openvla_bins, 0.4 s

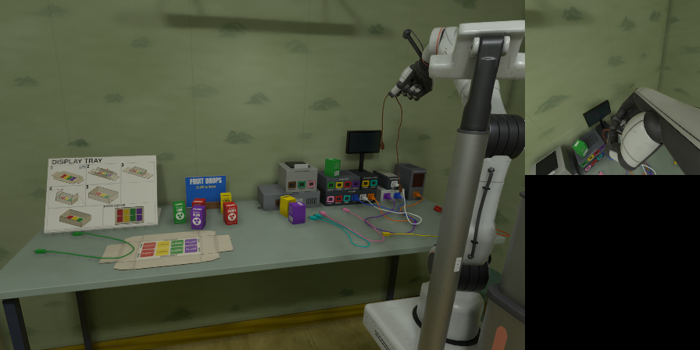R 502 -302 1243, -51 57 64, 67 -20 71, 0, tips 23 57 154, 27 73 157, 9 64 88, -14 61 79, -31 59 72. Base. Camera 1391, 1 -96 -27

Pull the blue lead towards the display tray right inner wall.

60 130 107 128 112 123 0 129 133 125 129 123 125 128 128 128 128 128 128 128 128 128 128 128 128
